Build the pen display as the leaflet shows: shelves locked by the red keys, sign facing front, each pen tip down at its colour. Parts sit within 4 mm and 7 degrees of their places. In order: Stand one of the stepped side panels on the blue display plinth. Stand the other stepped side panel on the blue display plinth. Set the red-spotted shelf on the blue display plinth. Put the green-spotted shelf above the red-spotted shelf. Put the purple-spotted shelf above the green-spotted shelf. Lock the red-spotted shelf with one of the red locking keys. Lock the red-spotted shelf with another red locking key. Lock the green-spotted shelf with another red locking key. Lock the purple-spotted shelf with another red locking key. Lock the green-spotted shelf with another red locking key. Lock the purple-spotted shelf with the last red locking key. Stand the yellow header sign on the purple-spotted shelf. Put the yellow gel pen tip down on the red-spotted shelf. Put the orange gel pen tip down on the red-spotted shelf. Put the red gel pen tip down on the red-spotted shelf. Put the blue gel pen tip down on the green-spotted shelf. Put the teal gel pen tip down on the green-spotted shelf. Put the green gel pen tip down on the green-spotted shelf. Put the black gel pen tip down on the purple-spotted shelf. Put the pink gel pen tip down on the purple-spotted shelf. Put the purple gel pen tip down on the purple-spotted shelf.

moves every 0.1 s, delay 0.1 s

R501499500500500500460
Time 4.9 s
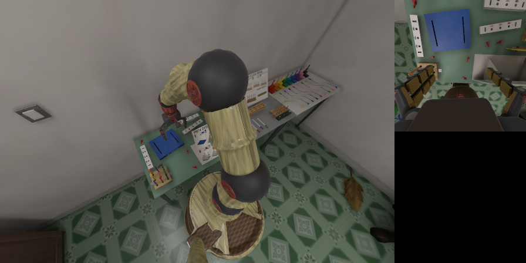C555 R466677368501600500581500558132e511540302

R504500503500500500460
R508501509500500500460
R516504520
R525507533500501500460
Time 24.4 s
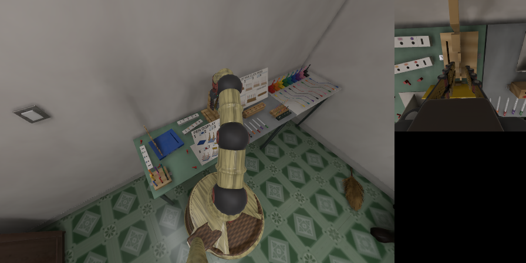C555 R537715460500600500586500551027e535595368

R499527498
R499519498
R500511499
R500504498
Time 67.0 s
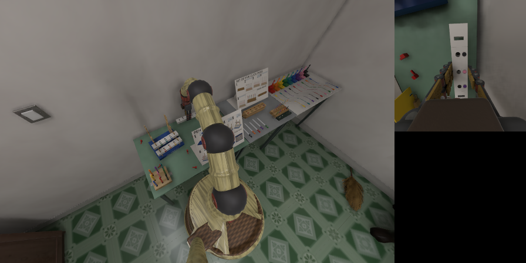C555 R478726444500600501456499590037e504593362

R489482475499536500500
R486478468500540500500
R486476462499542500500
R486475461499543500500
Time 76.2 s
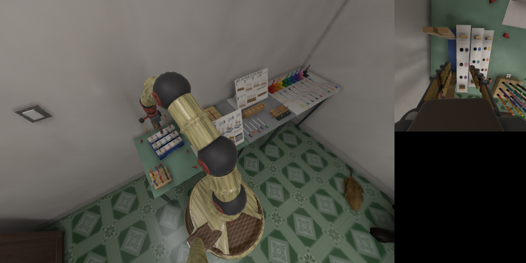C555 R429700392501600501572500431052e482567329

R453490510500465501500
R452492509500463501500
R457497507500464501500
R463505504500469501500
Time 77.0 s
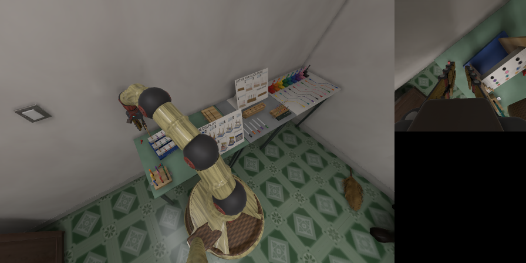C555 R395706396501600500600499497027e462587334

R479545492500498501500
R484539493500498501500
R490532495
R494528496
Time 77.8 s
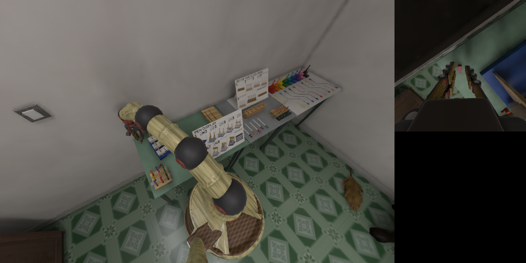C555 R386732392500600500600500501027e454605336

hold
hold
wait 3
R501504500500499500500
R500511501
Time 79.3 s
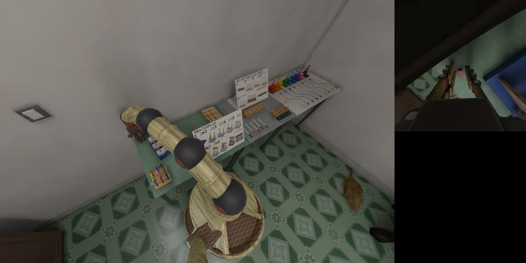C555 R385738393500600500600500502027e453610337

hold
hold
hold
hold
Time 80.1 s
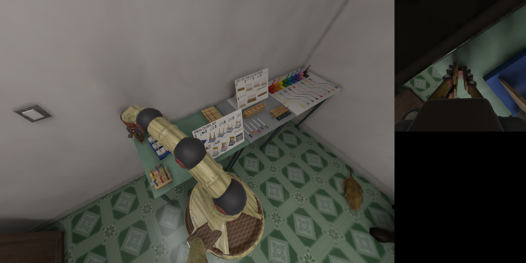C555 R385739392500600500600500502011e453610337

R503485497500499500500
R505483494501495500500
R509486490500489500500
R515485482500482500500
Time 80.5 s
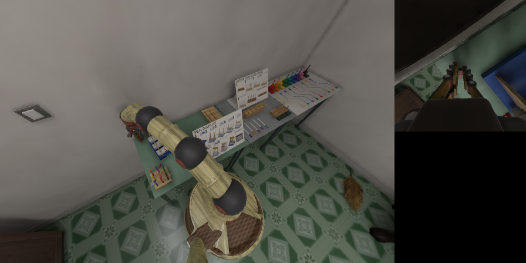C555 R386734391500600500600500506011e455604335

R520480475500475500500
R527475465500467499500
R532472460500461499500
R534470457500458499500
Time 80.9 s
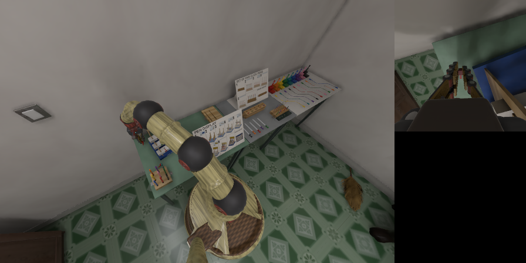C555 R395727380499600501590500543011e461587327

R534470456500457499500
R532472457499459499500
R531474460499461499500
R527477466499465499500
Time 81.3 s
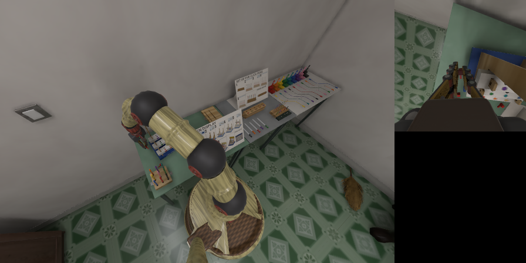C555 R407716364499600501552500585011e470570317

R524480471500469499500
R520486480500469498500
R518492488500466499500
R516497495499462499500
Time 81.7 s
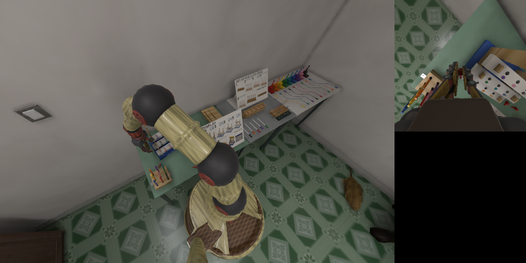C555 R416709354500600501509499600011e476563312

R516501499500460499500
R515502501500461500500
R513504501500464500500
R510505501500472500500
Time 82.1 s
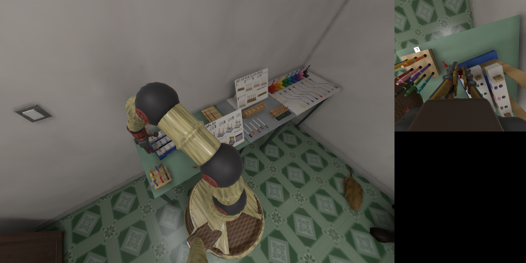C555 R422710353500600500457500590011e478562312

R507508501501481500500
R505515500501491500500
R504520500
R502519500
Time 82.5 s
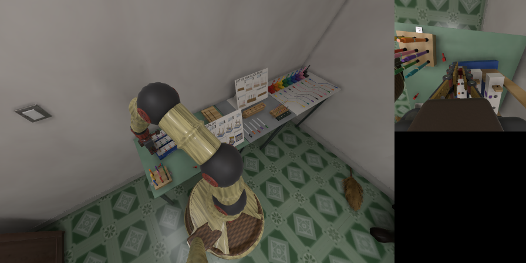C555 R424715353500600500437500578011e476565314

R502513500
R502506500
R502501499
hold
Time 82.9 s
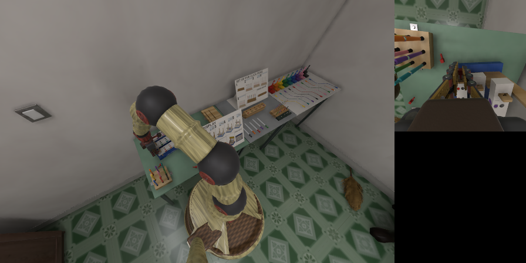C555 R425721353500600500437500578011e475567315

hold
hold
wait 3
R502499500
R502500501
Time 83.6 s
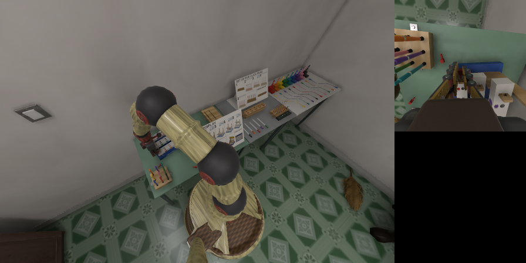C555 R425721353500600500437500578011e475567315

R503500503
R503499503
R504499503
R505499503
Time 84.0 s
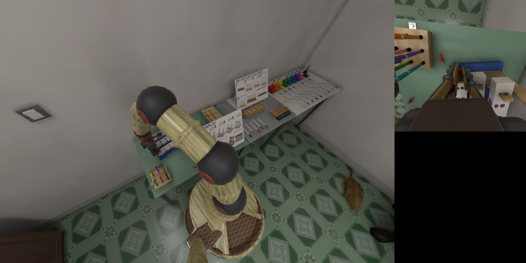C555 R425721354500600500437500578011e475567316

R506499503
R505498503
R505498502
R504498502
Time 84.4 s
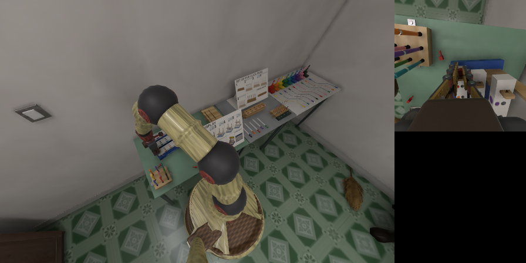C555 R427721356500600500437500578011e476567316

hold
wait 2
R501498500500499500510
R501498500500499500507
hold
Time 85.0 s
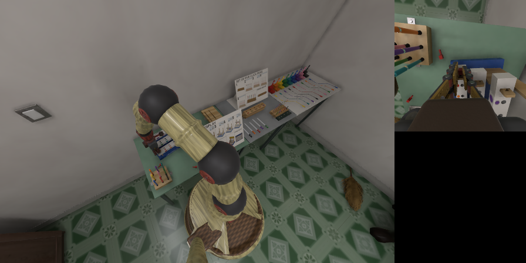C555 R427721356500600500437500577011e476567317

hold
hold
hold
hold
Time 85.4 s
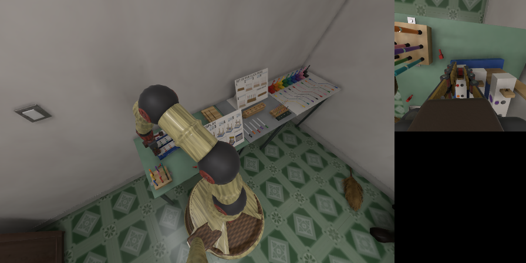C555 R427721356500600500437500577018e476567317

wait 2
R500498498
R499498497
R498498496
R498498496
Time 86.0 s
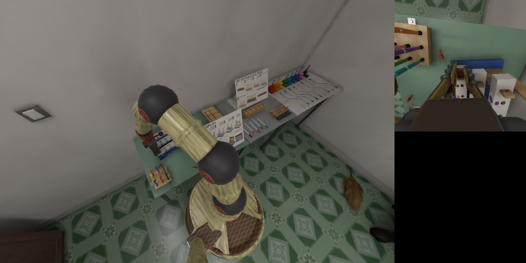C555 R427721355500600500437500577018e476567316

R498498496
R500499496
R502499495
R505498495
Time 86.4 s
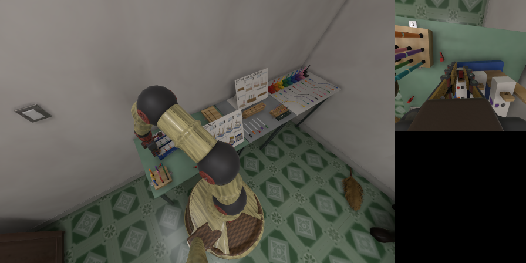C555 R426721354500600500437500577018e475567315

R505498496
R505498497
R506499499
R506498502
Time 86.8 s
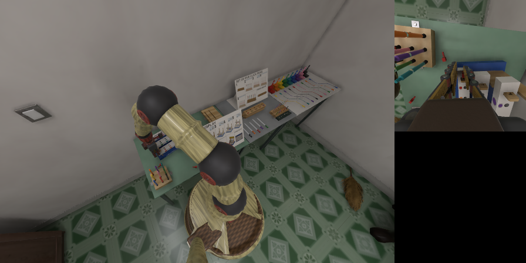C555 R427721352500600500437500577018e476566315

R506498503
R505498503
R505499502
hold
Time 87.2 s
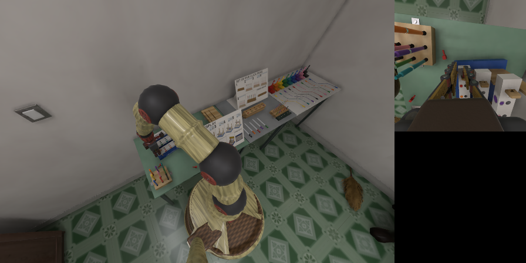C555 R429721354500600500437500577018e477566315

R501498500
R500497499
R500497499
R500498498
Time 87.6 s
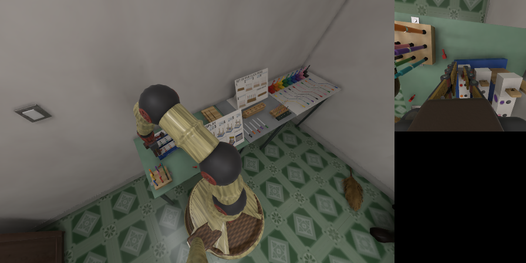C555 R429721354500600500437500577018e477566315

hold
hold
hold
R501491500
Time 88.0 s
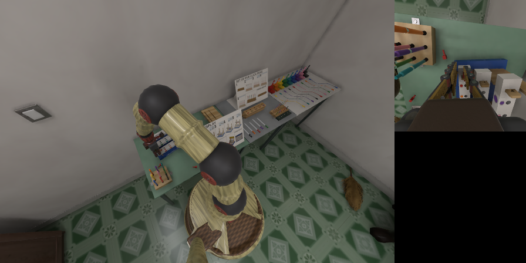C555 R429721353500600500437500577018e477566315

R502485499
R503483497500499501500
R505489491500497500504
R508500482500494500500
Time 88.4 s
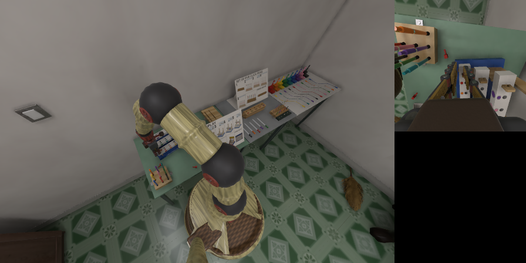C555 R429716352499600501435499576018e479563313

R511511474500491500500
R513519473499490500500
R511521477499490500500
R507524485500494500500
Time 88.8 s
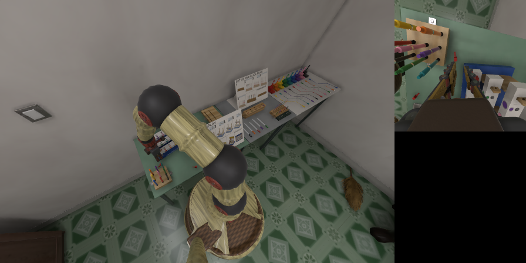C555 R433723343500600500426500567022e478564311

R505526492
R502521498
R502514500
R501505500
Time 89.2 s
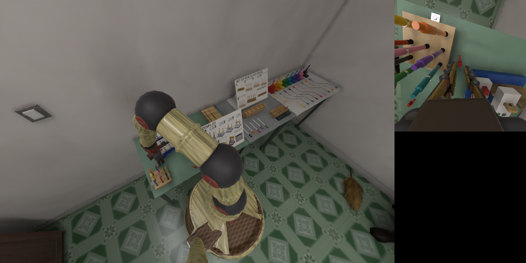C555 R434732340500600500425500566022e474569312

hold
R501498500
hold
hold
